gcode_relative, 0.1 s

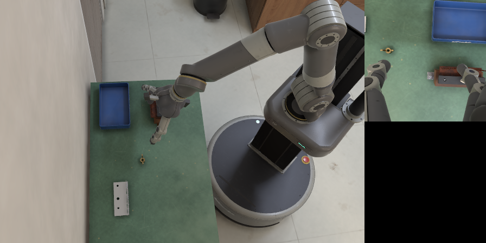R 478 -362 951, 32 -28 -91, -67 -74 0, 136, tips 0 -83 177, 30 119 162, 0 76 180, -30 118 162. Base. Camera 962 74 2207, -39 -25 -89, -67 74 8

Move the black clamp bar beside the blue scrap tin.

G91 G1 X-20.8 Y-11.5 Z-0.5 A0.0 B0.0 C0.0 S138.2
M100 (thumb) 0.0 -3.4 -2.0
M100 (index) 0.0 4.8 -4.9
M100 (middle) 0.0 6.7 -2.0
M100 (ring) 0.0 4.7 -4.0
